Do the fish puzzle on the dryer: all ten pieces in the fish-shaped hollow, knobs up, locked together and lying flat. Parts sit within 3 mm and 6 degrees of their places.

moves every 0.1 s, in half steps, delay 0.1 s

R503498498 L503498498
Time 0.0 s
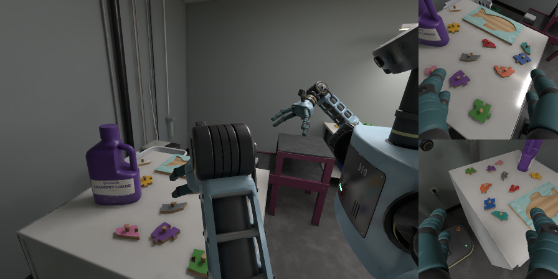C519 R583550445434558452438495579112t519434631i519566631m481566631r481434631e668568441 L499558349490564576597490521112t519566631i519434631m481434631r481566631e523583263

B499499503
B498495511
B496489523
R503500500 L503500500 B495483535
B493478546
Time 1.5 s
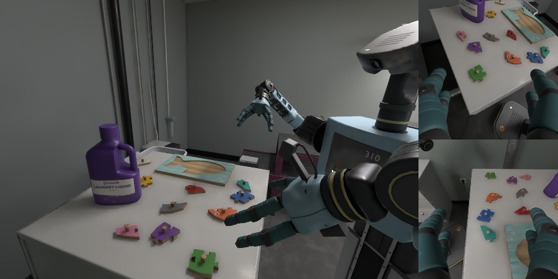C519 R548550449470558424406495534112t519434631i519566631m481566631r481434631e625568490 L527557323451564560571490569112t519566631i519434631m481434631r481566631e589583262

B491469565
B492473556
B493478546
B494484535
B496489524
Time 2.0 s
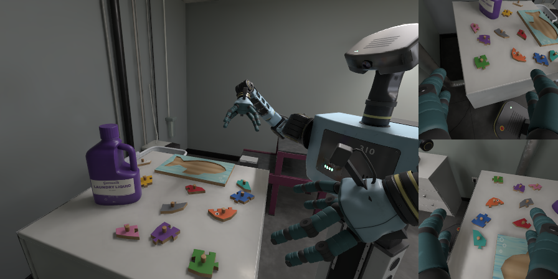C519 R534550446486558420401495514112t519434631i519566631m481566631r481434631e600568502 L540557319440564548555490583112t519566631i519434631m481434631r481566631e615583272

B498494512
L503500498
hold
hold
hold
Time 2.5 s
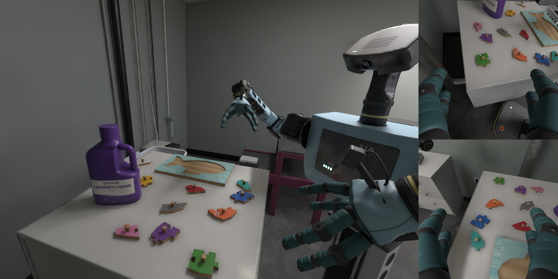C519 R532550445488558419401495511112t519434631i519566631m481566631r481434631e595568504 L542558318438564546553490584112t519566631i519434631m481434631r481566631e620583275

hold
R484510484502508499500t500508500i500492500m500492500r500508500
R460524464506516498500t500512500i500488500m500488500r500512500
R434540441508524497500t500511500i500489500m500489500r500511500
R417550427510530498500t500511499i500489499m500489499r500511499
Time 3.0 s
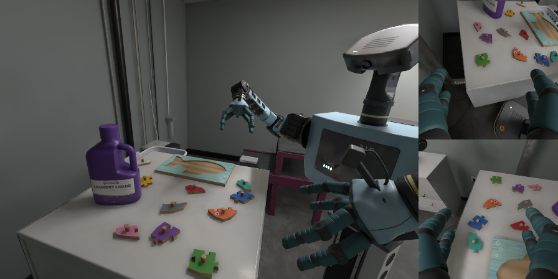C519 R529552442485559421401496516098t519443631i519558632m481558632r481442632e594567504 L542557318438564546553490584112t519566631i519434631m481434631r481566631e620583275

R405556417512536496500t500511500i500489500m500489500r500511500
R401558415512538496500t500511500i500489500m500489500r500511500e433452508
R400558414511538495500t500512500i500488500m500488500r500512500e419450506
R400558414509538496500t500512500i500489500m500489500r500511500e402452496
R402560413509538496500t500512500i500489500m500489500r500511500e392454488
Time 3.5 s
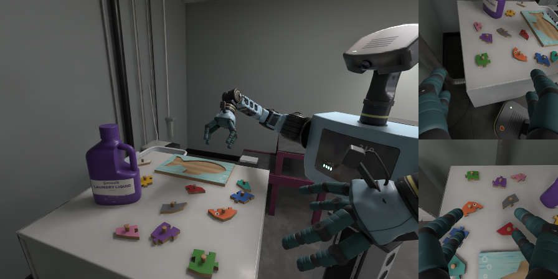C519 R509563426471566431407498538066t519460631i519542631m481542631r481458631e583558506 L542558318438564546553490584112t519566631i519434631m481434631r481566631e620583275

R400560414509538496500t500512500i500488500m500488500r500512500
R399560412510538493500t500512500i500488500m500488500r500512500
R399560412510540493500t500507500i500488500m500488500r500512500
R399562412507540493500t500505500i500494500m500494500r500506500
R401566415507538493500t500504500i500494500m500494500r500506500
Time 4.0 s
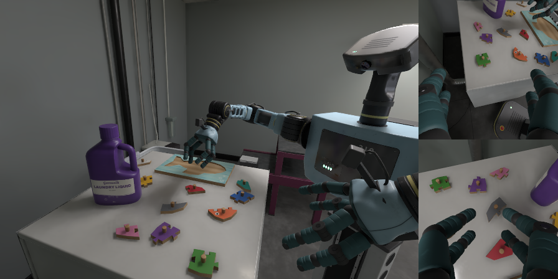C519 R488576409459573446420499560034t519476631i519526632m481526632r481474632e559550500 L542558318438564546553490584112t519566631i519434631m481434631r481566631e620583275

R406574419507536493500t500503499i500496499m500496499r500504499
R416582429507532495500t500507498i500490497m500490497r500510497e403502414
R442588448505524497500t500501500i500498500m500498500r500502500e431508436
R469584470e461510462
R490560490t500497501e483510483
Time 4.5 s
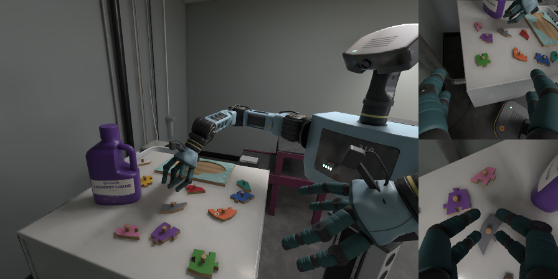C519 R470592395453578459435500576021t519481630i519519630m481519630r481481630e537549485 L542558318438564546553490584112t519566631i519434631m481434631r481566631e620583275

hold
R503512500
hold
R502500499
hold
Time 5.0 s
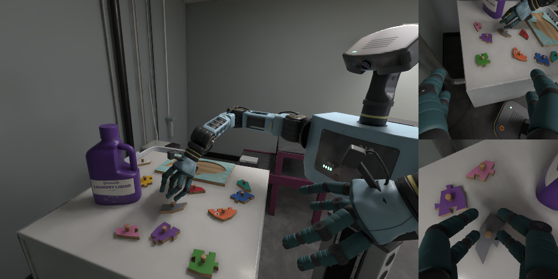C519 R470598395452578459436500577025t519479631i519520631m481520631r481480631e535550483 L542557318438564546553490584112t519566631i519434631m481434631r481566631e620583275

hold
hold
R504496502
hold
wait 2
R502514499
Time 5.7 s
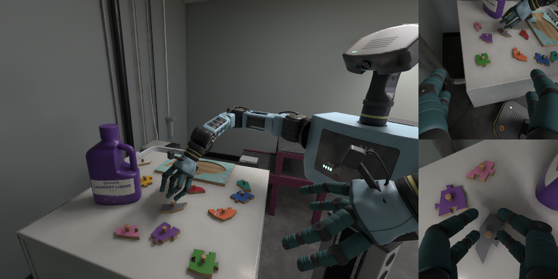C519 R470597395452578459436500577025t519479631i519520631m481520631r481480631e535550483 L542558318438564546553490584112t519566631i519434631m481434631r481566631e620583275

R502528499
R502538499
R500536500t500505500i500494500m500494500r500506500
R500528500
R503520500t500505500
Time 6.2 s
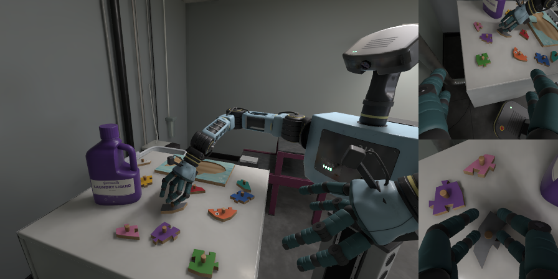C519 R469603395452578460436500577021t519481631i519518631m481518631r481482631e535552483 L542558318438564546553490584112t519566631i519434631m481434631r481566631e620583275

R503510500t500505500i500494500m500494500r500506500
Rt500505500i500494500m500494500r500506500
Rt500505500i500494500m500494500r500506500
Rt500505500i500494500m500500499r500500499
Rt500505500i500494500m500500499r500500499
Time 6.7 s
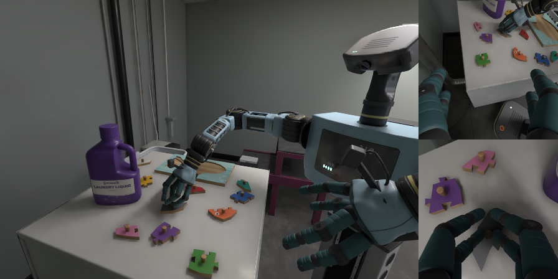C519 R469605395452578459436500577007t519488631i519511631m481513632r481487632e535552482 L542558318438564546553490584112t519566631i519434631m481434631r481566631e620583275

Rt500505500i500495500
R502500499t500501500i500499499m500497499r500503499
Rt500503498i500495497m500492497r500508497
Rt500506496i500489494m500487495r500513495
Rt500508495i500486492m500484493r500516493
Rt500502499i500495498m500493498r500507498
Rt500501500i500497499m500495498r500505498
Rt500501500i500498499
Rt500501500m500494498r500506498
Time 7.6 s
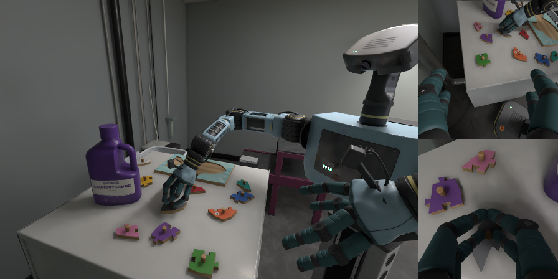C519 R469605394452578459436500577000t519492630i519505630m481513631r481487631e534552482 L542558318438564546553490584112t519566631i519434631m481434631r481566631e620583275

R503486500t500501499
R503466500
R504442512500504500500
R509424533500510500500
R515426563500518500500
R521444595500526500500i500497499
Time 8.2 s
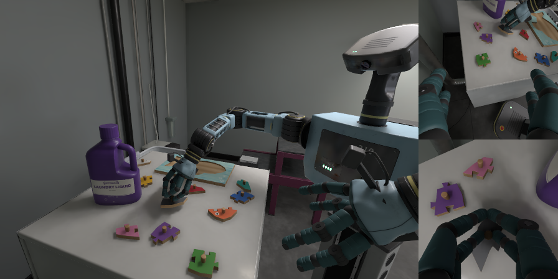C519 R469598396451578460437500578000t519492630i519505630m481513631r481487631e536551484 L542558318438564546553490584112t519566631i519434631m481434631r481566631e620583275

R527468618500532500500t500502500
R528484634500534500500
R529494639500536500500
R530498640500536500500
R531500637500538500500t500502499
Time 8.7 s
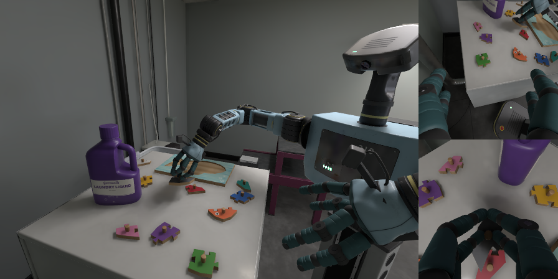C519 R474591419444577471454500589000t519492631i519506630m481513631r481487631e551550496 L542558318438564546553490584112t519566631i519434631m481434631r481566631e620583275

R531502637502538499500e599506540 Le500498500
R529504636502536499500e596508533
R529510631502534499500e593510525
R525520609500530500500
R518530578500522500500
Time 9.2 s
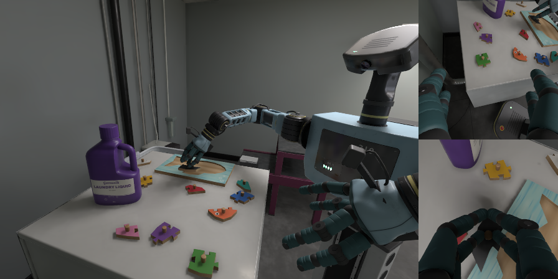C519 R479592446438577485477500597000t519493630i519506630m481513631r481487631e571551505 L542558318438564546553490584112t519566631i519434631m481434631r481566631e620583275

R511536544
R507536520
R505528507
R504516502
hold
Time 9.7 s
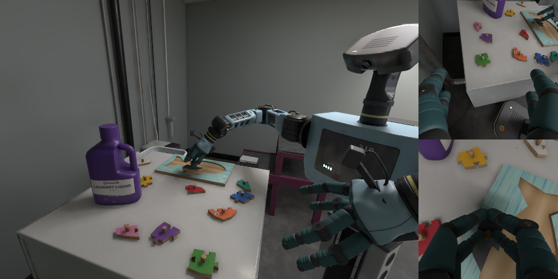C519 R481598457437577491487501599000t519493630i519506630m481513631r481487631e578551506 L542558318438564546553490584112t519566631i519434631m481434631r481566631e620583275

hold
hold
hold
R502500499502502499500
R502502499
R502506499
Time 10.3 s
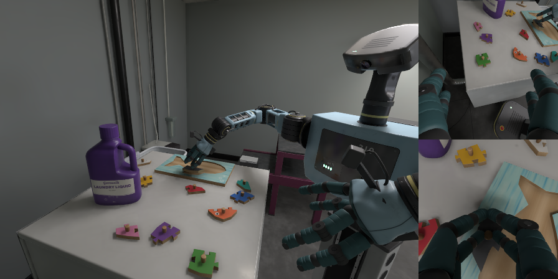C519 R481599457437577491487500599000t519493630i519506630m481513631r481487631e578551506 L542558318438564546553490584112t519566631i519434631m481434631r481566631e620583275

R503510498
R504512499
R503514500501500502500
R503514500
R503512500
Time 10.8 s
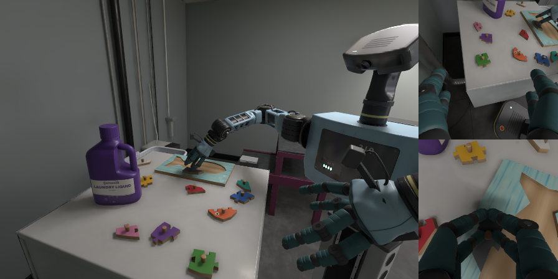C519 R481602457437578492488500599000t519493630i519506630m481513631r481487631e577551506 L542558318438564546553490584112t519566631i519434631m481434631r481566631e620583275

R503508500
hold
hold
hold
Rm500494498r500506498
Rt500498500i500501500m500497499r500503499
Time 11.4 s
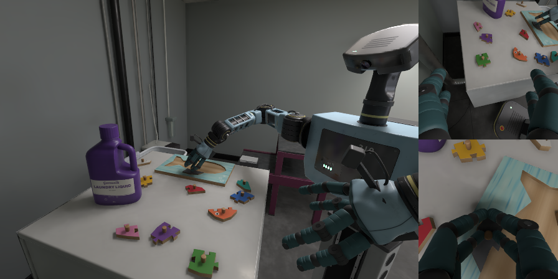C519 R481603457437577493488499599000t519493630i519506630m481513631r481487631e577550506 L542558318438564546553490584112t519566631i519434631m481434631r481566631e620583275

Rt500492501i500509501m500503500r500497500
Rt500488501i500514501m500507500r500493500
Rt500489501i500513501m500508500r500492500
Ri500509500m500506500
Rt500497500m500503500r500497500
hold
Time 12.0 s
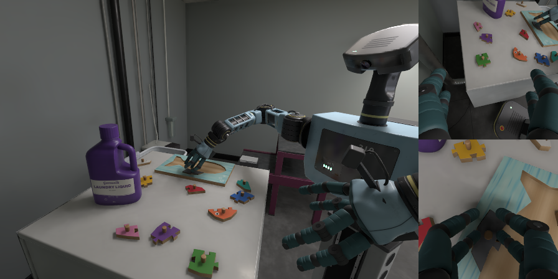C519 R481603457437577493488499599021t519481631i519518632m481519631r481481631e577550506 L542558318438564546553490584112t519566631i519434631m481434631r481566631e620583275

R502494499
R502478499
R498458497500498500500
R475446488500488500500
R445444478498474501500
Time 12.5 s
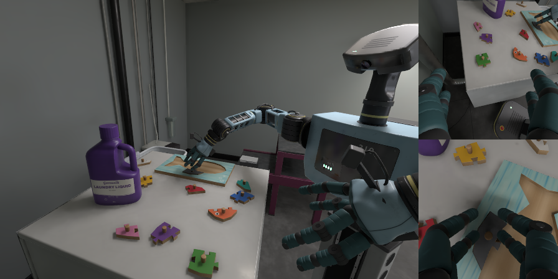C519 R480600457437578492487499599026t519479631i519521631m481521631r481479631e577550506 L542558318438564546553490584112t519566631i519434631m481434631r481566631e620583275

R414458468500462503500
R396474460500454503500
R387486457500450503500
R386492456498450504500
R385496454498450504500
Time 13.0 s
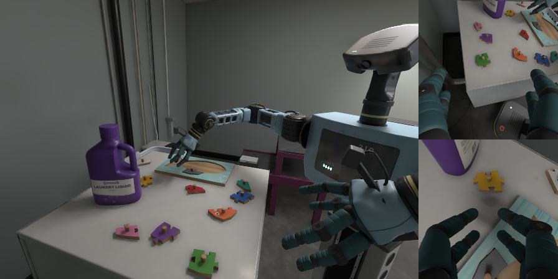C519 R462593450442578475461500592026t519479631i519521631m481521631r481479631e563550502 L542558318438564546553490584112t519566631i519434631m481434631r481566631e620583275

R385496454498450504500
R384498457498450504500
R388502459498450504500e387500409
R409518464499458506500e402504410
R434530473499470506500
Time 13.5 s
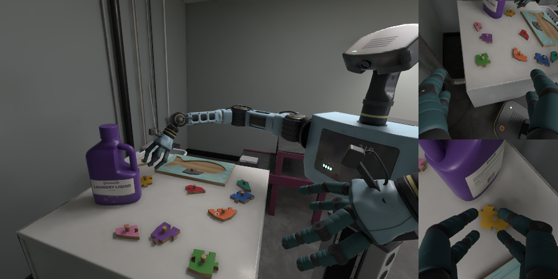C519 R439594441454576455431501573026t519479631i519521631m481521631r481479631e541550489 L542558318438564546553490584112t519566631i519434631m481434631r481566631e620583275

R464526484
R485516493500492503500
hold
hold
hold
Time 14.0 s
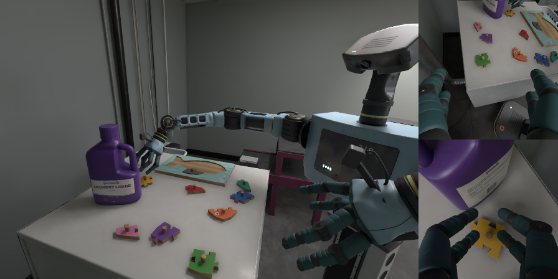C519 R432597438457575450424500565026t519479631i519521631m481521631r481479631e532551479 L542557318438564546553490584112t519566631i519434631m481434631r481566631e620583275

hold
R502514499502502499500
R502528499
R502536499
R502536499t500506500i500494500m500494500r500506500
R502526499501500502500
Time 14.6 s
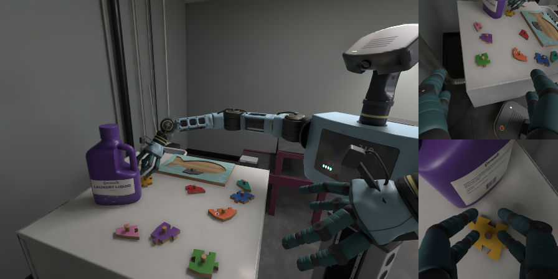C519 R432601438458576450424500565026t519479631i519521631m481521631r481479631e531552478 L542558318438564546553490584112t519566631i519434631m481434631r481566631e620583275

R503520500t500506500
Rt500506500i500494500m500494500r500506500
Rt500506500i500494500m500494500r500506500
Rt500506500i500494500m500494500r500506500
Rt500506500i500494500m500499500r500501500
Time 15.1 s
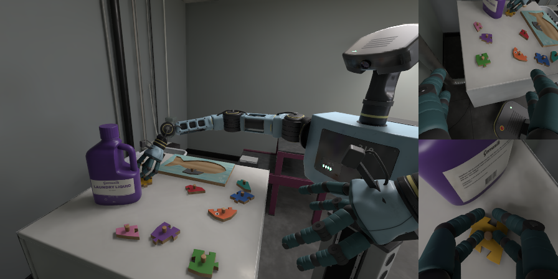C519 R432605438457576451424500565007t519489632i519512631m481513632r481487632e531554478 L542558318438564546553490584112t519566631i519434631m481434631r481566631e620583275

Rt500506500i500494500m500500499r500500499
Ri500494500
Rt500503498i500496498m500491497r500509497
Ri500496497
hold
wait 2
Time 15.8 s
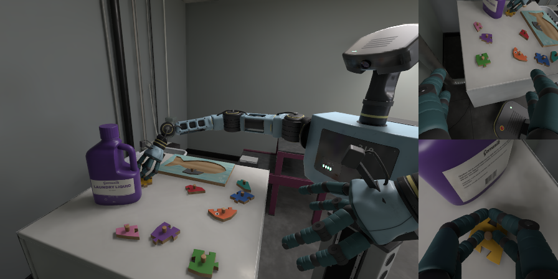C519 R432605438457576451424500565000t519494631i519507630m481513632r481487632e531554478 L542558318438564546553490584112t519566631i519434631m481434631r481566631e620583275

hold
hold
R503498498
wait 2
R504476499
R507454500500502500500
R513432505500512500500
R524426510500524500500
R533438516500538500500
R540458518500546500500
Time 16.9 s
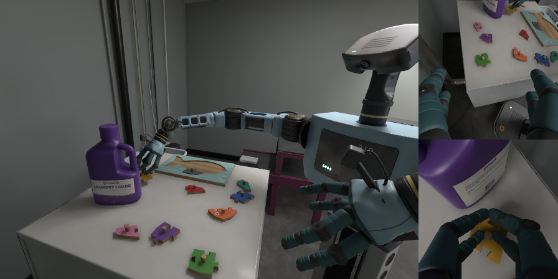C519 R433597438455576453428500569000t519494631i519507630m481513632r481487632e533551481 L542558318438564546553490584112t519566631i519434631m481434631r481566631e620583275

R544476521498550501500
R544486521498550501500
R542490522498550501500
R542492522500552500500
R545494522499552498500t500501499
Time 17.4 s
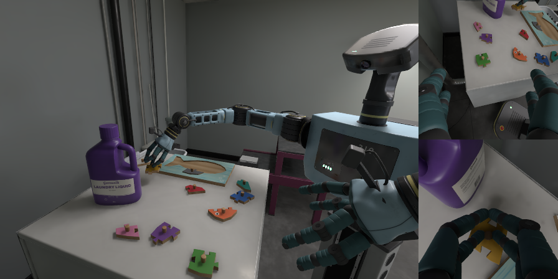C519 R441592443441575470454499589000t519494631i519507630m481513632r481487632e543549491 L542558318438564546553490584112t519566631i519434631m481434631r481566631e620583275

R545496522500552500500
R545496522500552500500
R543498523500552500500
R543496523500552500500t500502499
R543498523500552500500
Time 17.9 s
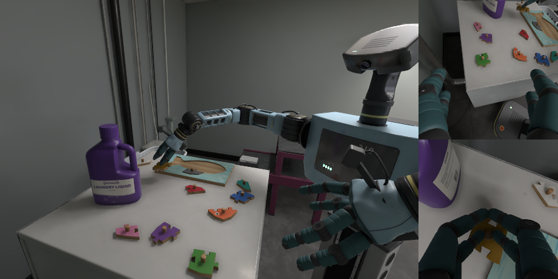C519 R448591448435576491485499599000t519494630i519507630m481513632r481487632e549550495 L542558318438564546553490584112t519566631i519434631m481434631r481566631e620583275

R545498522500552500500
R544498521500552500500
R545498522500552500500
R545498522500552500500
R545498522500552500500
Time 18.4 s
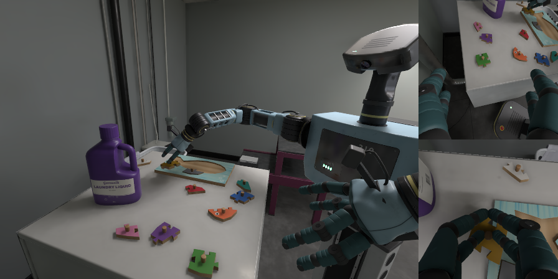C519 R457591454436575516524500597000t519494630i519507630m481513632r481487632e550550496 L542558318438564546553490584112t519566631i519434631m481434631r481566631e620583275

R545498522499552498500
R545500522499552498500
R545500522500552497500
R545500522502552499500
R547500521502552499500
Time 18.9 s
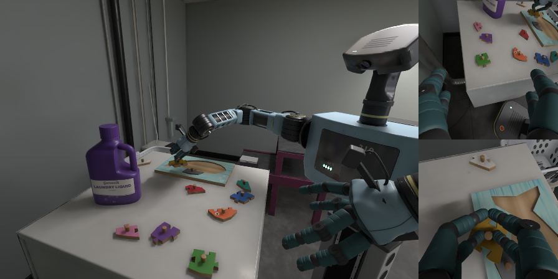C519 R466591459446576537557501582000t519494630i519507630m481513632r481487632e548550495 L542558318438564546553490584112t519566631i519434631m481434631r481566631e620583275

R547500521500552500500
R547500521499552498500
R547500521499552498500
R547502521500552497500
R547502521500552497500
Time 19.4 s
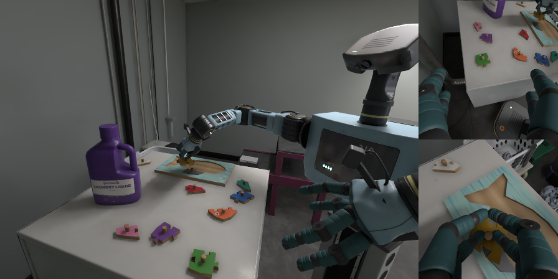C519 R475591464462576553582501557000t519494630i519507630m481513632r481487632e546550493 L542558318438564546553490584112t519566631i519434631m481434631r481566631e620583275

R545504522502552499500
R545506522502550499500e489494491 Le500502500
R543510519500548500500e491490491
R536520516500540500500e495492493
R528528512500530500500e495498493
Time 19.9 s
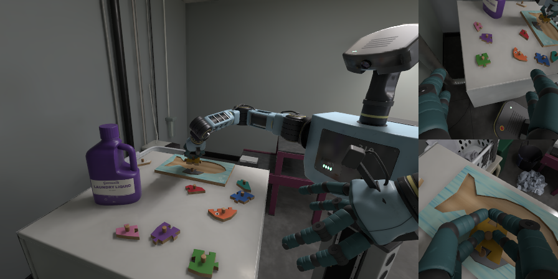C519 R484592469483575563597500525000t519494630i519507630m481513632r481487632e544549491 L542558318438564546553490584112t519566631i519434631m481434631r481566631e620583275

R517534507e495502493
R510532503e495504496
R506522501e495502496
R503512500e496502498
Re496500498
